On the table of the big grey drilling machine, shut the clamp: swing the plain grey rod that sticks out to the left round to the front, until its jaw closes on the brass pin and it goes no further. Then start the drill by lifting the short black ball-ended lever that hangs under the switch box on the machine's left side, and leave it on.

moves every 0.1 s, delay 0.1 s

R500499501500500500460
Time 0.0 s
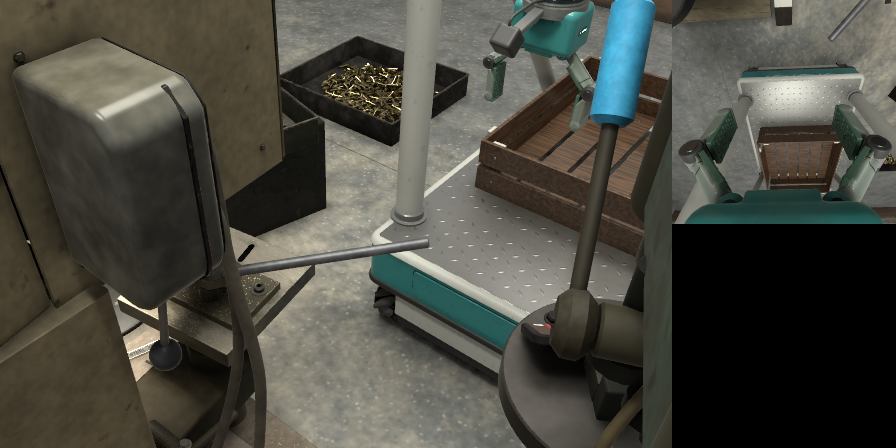C539 R559599426500600500424500565096

R497504502499503501460
R492512504498506503460
R486520506498510505500
R481526507497514506500
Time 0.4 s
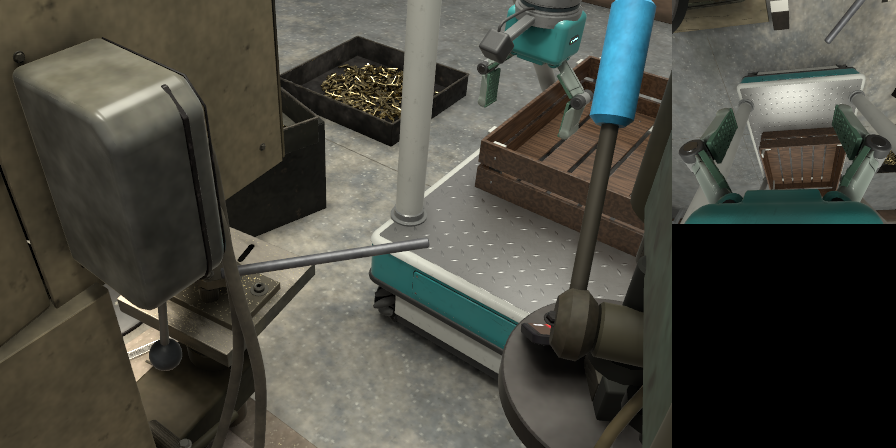C539 R555604428496600499430498571086

R478530508496516507466
R478531509496516507500
R478530509496516507500
R478530509496516508500
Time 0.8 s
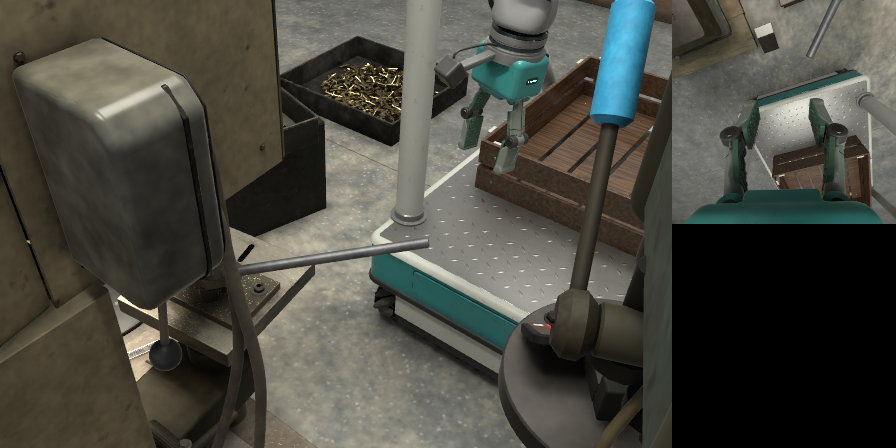C539 R546617431488599496447497585052

R478531509496516508500
R478531508496517508500
R478530508496517507500
R478530508496516507500
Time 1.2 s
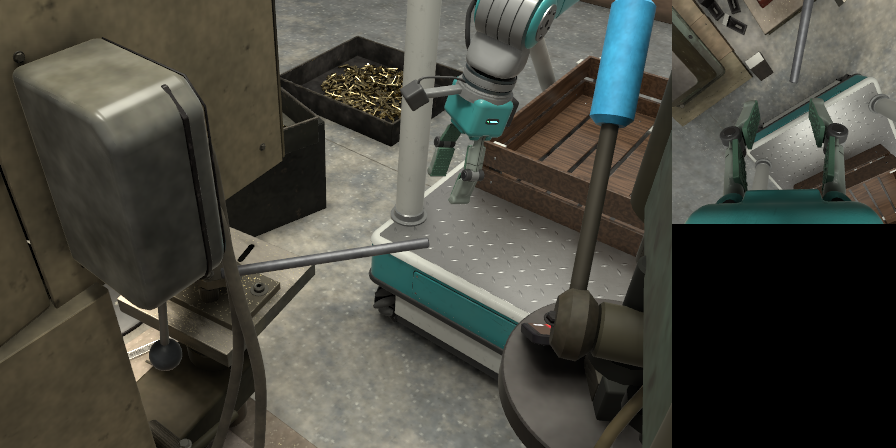C539 R537631435476597495470497595052

R480526508497514507500
R484521506497511506500
R490513504498507504500
R496505502499503502500
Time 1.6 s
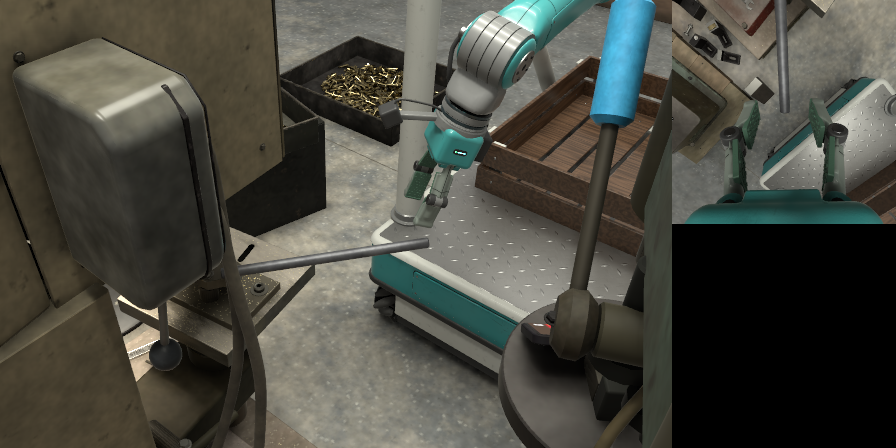C539 R528642438467594497490500599052

hold
hold
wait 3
R501498501
hold
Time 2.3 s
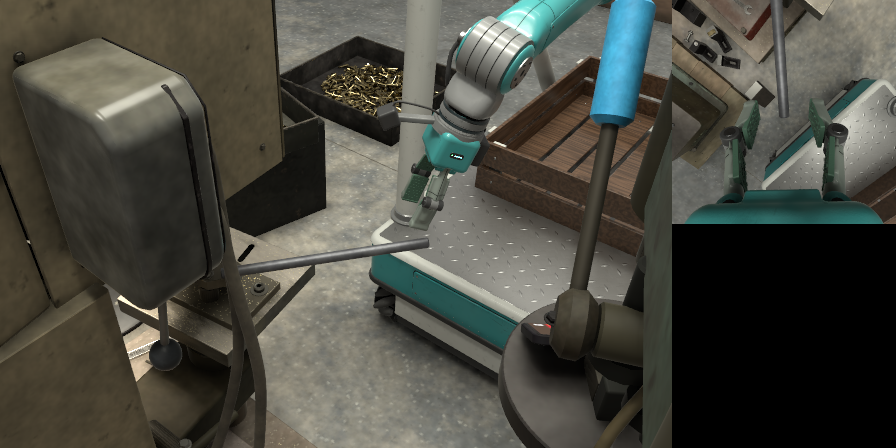C539 R528642438466594496490500600052

hold
R499501500
R496512500
R493523499
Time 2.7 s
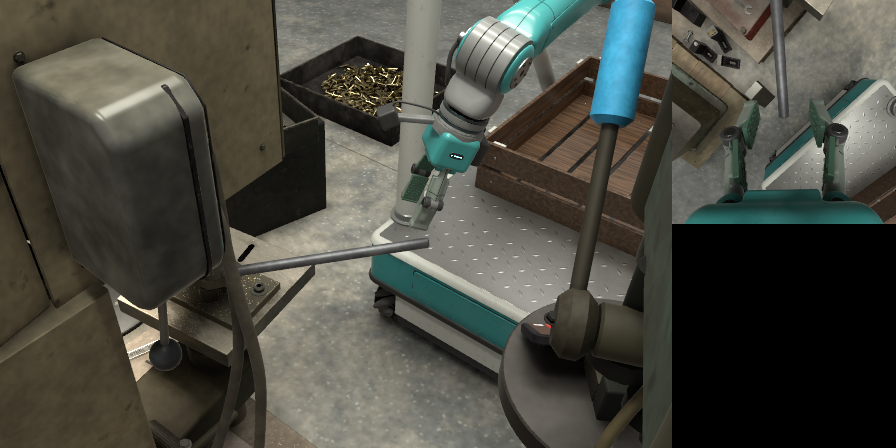C539 R527645438466594496490500600052

R491528498500499500500
R491528498
R493524499
R494518499500500500460
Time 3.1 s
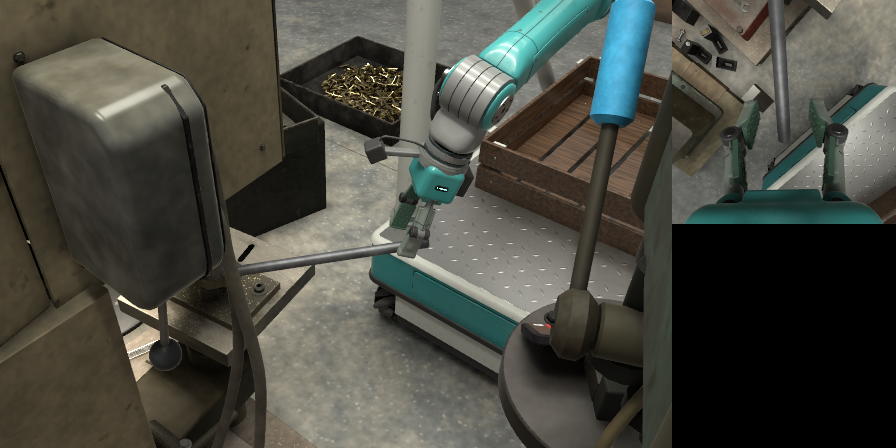C539 R524656437466594496489500599052

R495513500500500500460
R496508500500500500460
R499504500
hold
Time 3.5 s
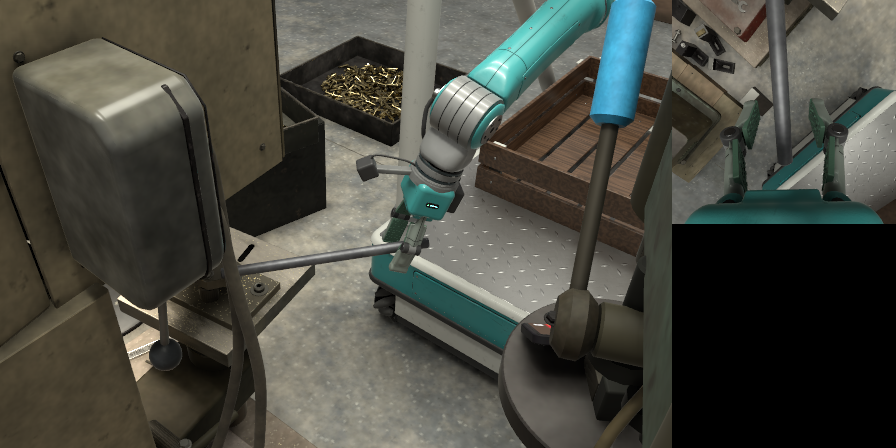C539 R522662437466594497489500599052

hold
hold
R500499500500500500460
R500499500500500500467
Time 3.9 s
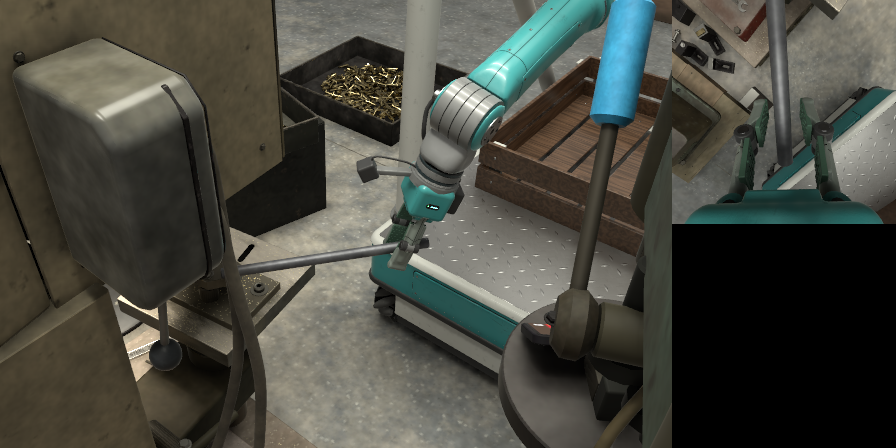C539 R522662437466594497489500599024

hold
hold
R498498512500496501500
R496498524500491501500
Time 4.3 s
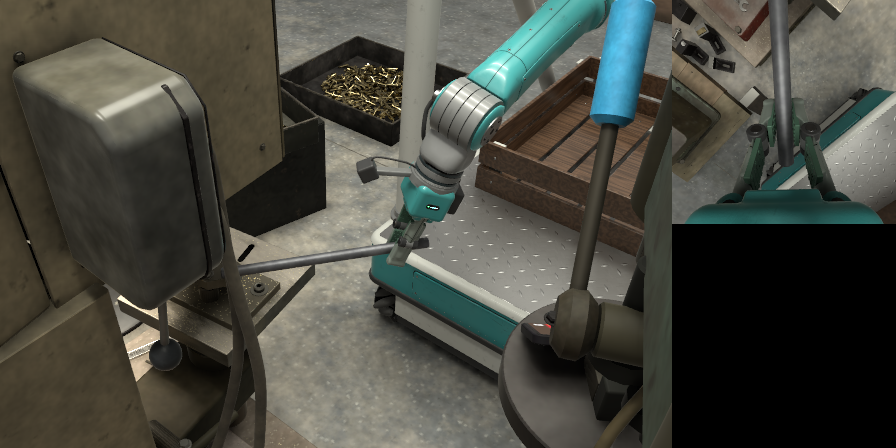C539 R522662438467594495485500599014

R493499534500488501500
R489499539500486501500
R486499540500485500500
R484499538501486500500
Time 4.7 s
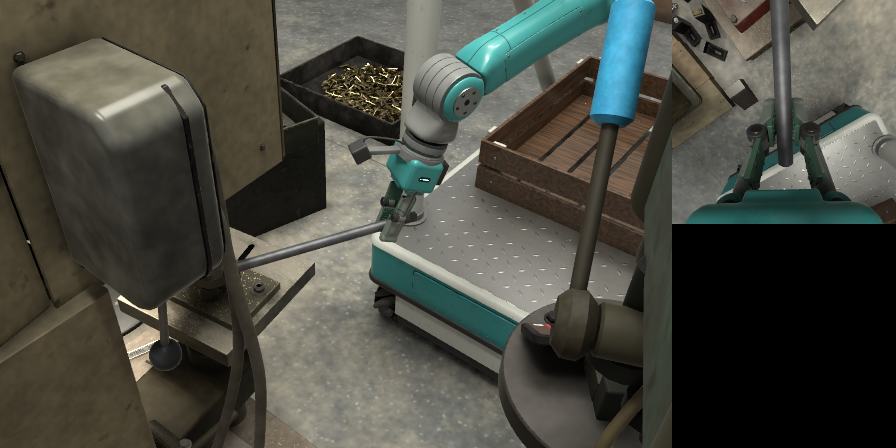C539 R518662454469594486462501592014

R481499537501486501500
R479499537501485501500
R477499535501485501500
R476499532502486501500
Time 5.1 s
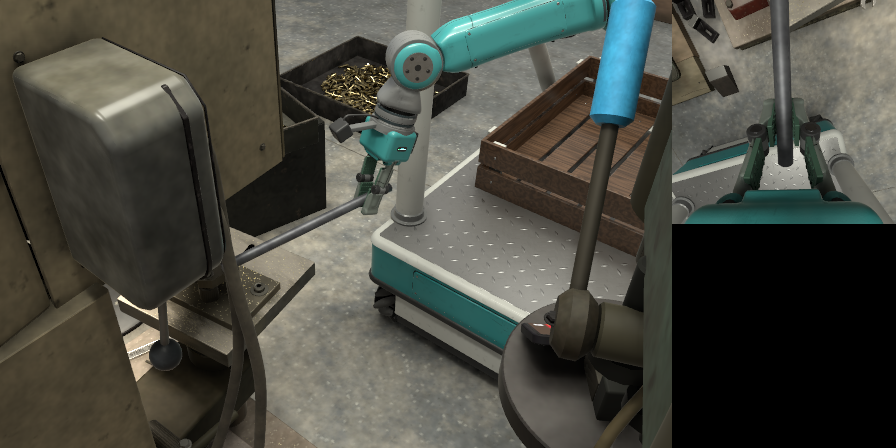C539 R511662468473594479442502582014

R477499527502488501500
R479499522501490500500
R484498516501493500500
R488499511501496500500
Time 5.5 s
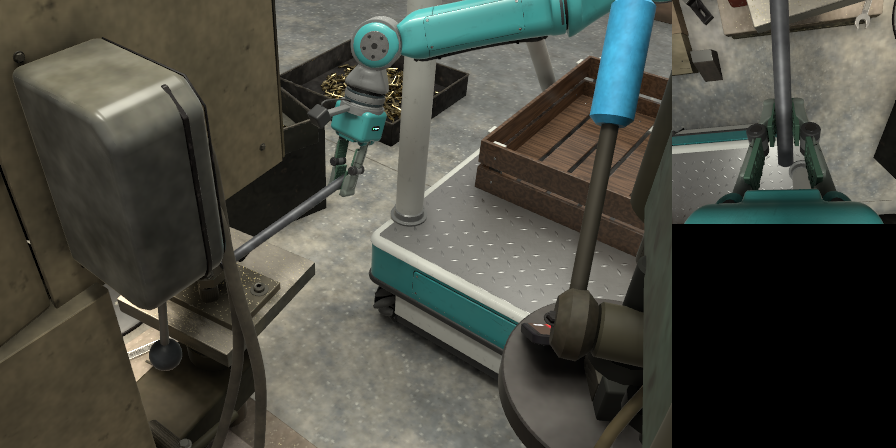C539 R502662479477594474427501568014

R491498507501498501500
R494498505501499501500
hold
hold
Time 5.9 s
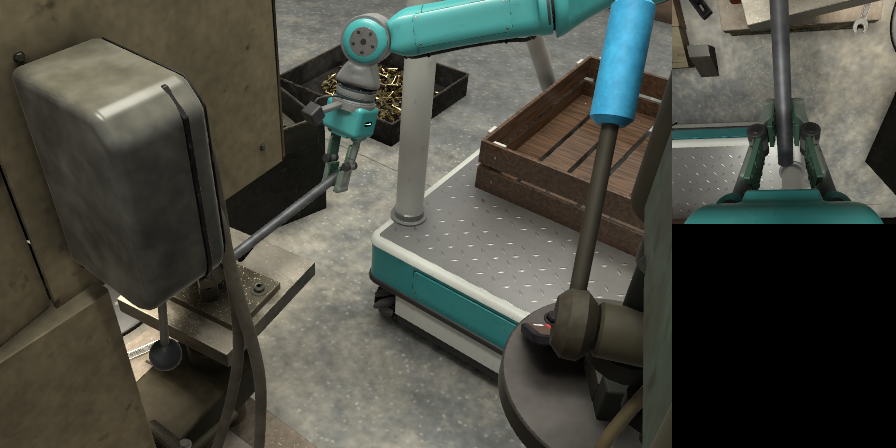C539 R500662480478594473424501566014

R498498502501501500538
R498497502
hold
hold
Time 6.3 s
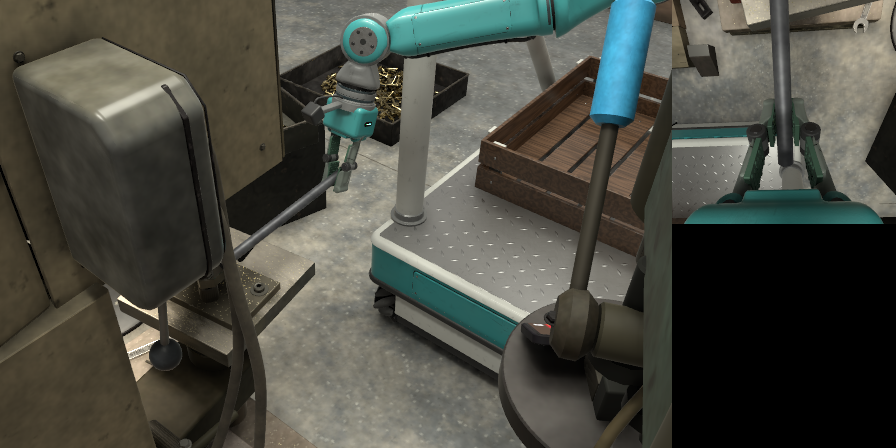C539 R500662480478594473424501565014

hold
R501497500
R504490501
R507479502
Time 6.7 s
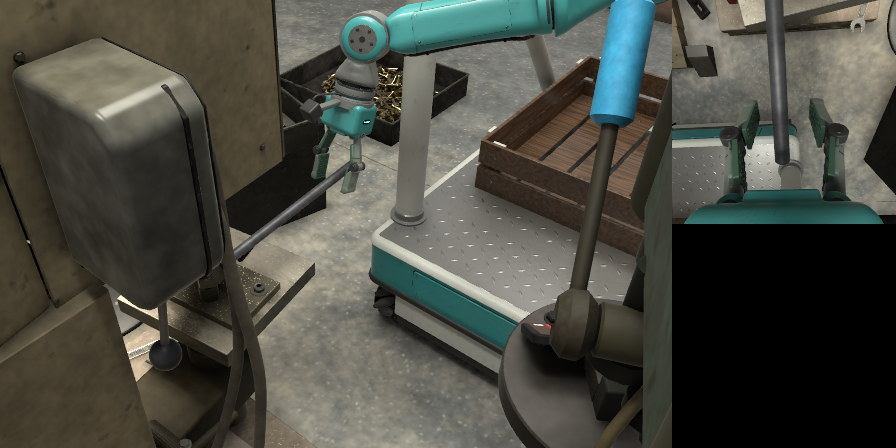C539 R499660481478594474425500566052

R509468495499502502500
R509461483497504504500
R506466467496505505500
R503476455495506506500
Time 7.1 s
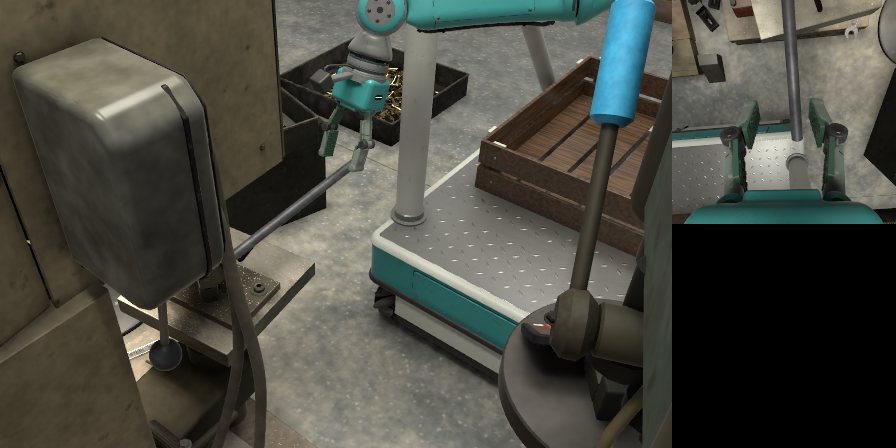C539 R503646476473592473428499569052

R501483449494506507500
R501486446493506508500
R500487446493507508500
R500488446493507507500
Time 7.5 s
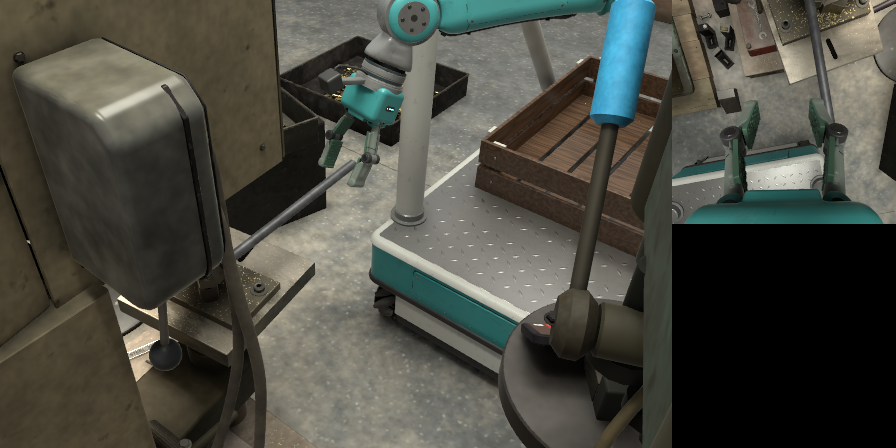C539 R503638451459586470437497577052

R499489446494506507500
R499489446494506507500
R499489446493506507500
R498489445493506507500
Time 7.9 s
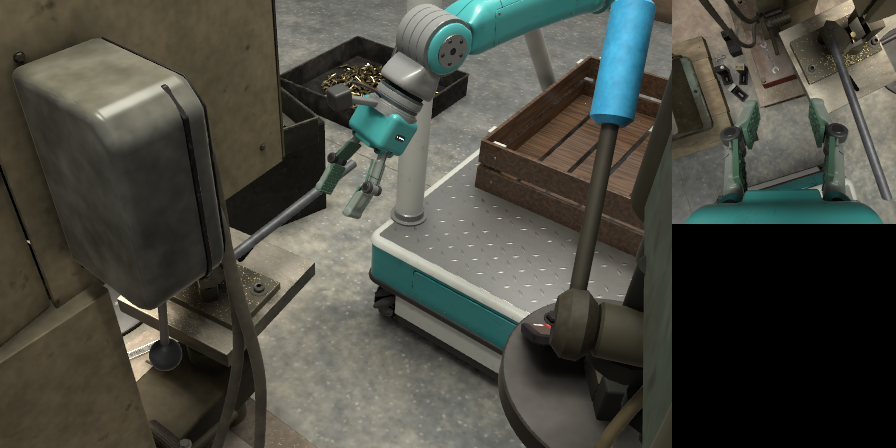C539 R502634428447578468445497584052

R498489445494506507500
R498489446494505507500
R497488446494505506500
R497487447494506506500
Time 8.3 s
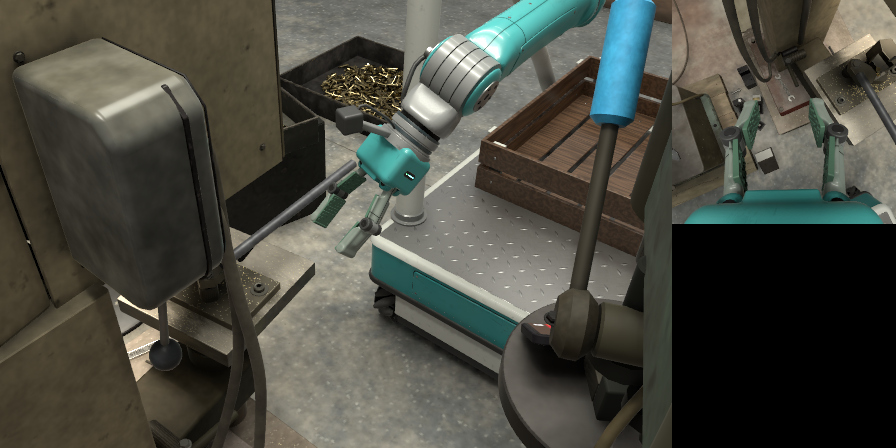C539 R500629404436570468453498588052

R495487448494506506500
R493487448495505506500
R491485449495505506500
R488485451495505506500
